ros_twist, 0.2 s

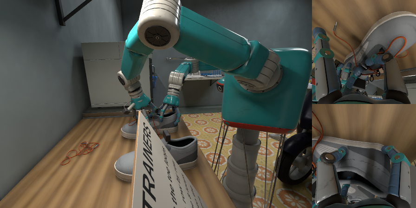R 369 172 54, 9 39 -92, -99 16 -3, 91, tips 0 -57 123, 59 0 123, 0 48 123, -54 0 123. L 432 259 90, -16 -32 -93, 77 55 -32, 14, tips 0 13 111, 95 0 110, 0 -14 111, -94 0 110. Base. Camera 100 817 364, 43 -85 -30, -89 -45 -3

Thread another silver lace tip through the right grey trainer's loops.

right_twist: {linear: {x: 0.002, y: 0.000, z: -0.001}, angular: {x: 0.00, y: 0.00, z: 0.00}}
right_gripper: {position: 0.077}
right_thumb: {thumb_x: 0.000, thumb_y: 0.000, thumb_z: 0.000}
right_index: {index_x: 0.000, index_y: 0.000, index_z: 0.000}
right_middle: {middle_x: 0.000, middle_y: 0.000, middle_z: 0.000}
right_ring: {ring_x: 0.000, ring_y: 0.000, ring_z: 0.000}
left_twist: {linear: {x: 0.000, y: 0.000, z: -0.004}, angular: {x: -0.01, y: -0.03, z: 0.01}}
left_gripper: {position: 0.013}
left_thumb: {thumb_x: 0.000, thumb_y: 0.000, thumb_z: 0.000}
left_index: {index_x: 0.000, index_y: 0.000, index_z: 0.000}
left_middle: {middle_x: 0.000, middle_y: 0.000, middle_z: 0.000}
left_ring: {ring_x: -0.004, ring_y: 0.000, ring_z: -0.005}
cmd_vel: {linear: {x: 0.000, y: 0.000}, angular: {z: 0.00}}
